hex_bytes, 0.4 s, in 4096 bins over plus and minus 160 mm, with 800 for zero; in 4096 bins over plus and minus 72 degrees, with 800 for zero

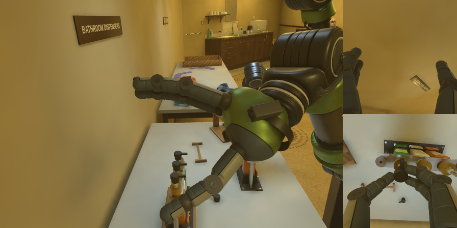R 292 440 947, 0 100 0, 8 0 -100, 17, tips 0 -18 145, 12 17 146, -12 16 146. L -23 131 240, -98 8 -19, 19 73 -66, 126, tips 0 75 145, 12 -74 147, -12 -74 147. Base. Camera 653, -2 37 93, 100 7 0

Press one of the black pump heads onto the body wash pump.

8048067F4800800800FD78008008008008008008008008007FC8037FC800800800000800800800800800800800800800800800800
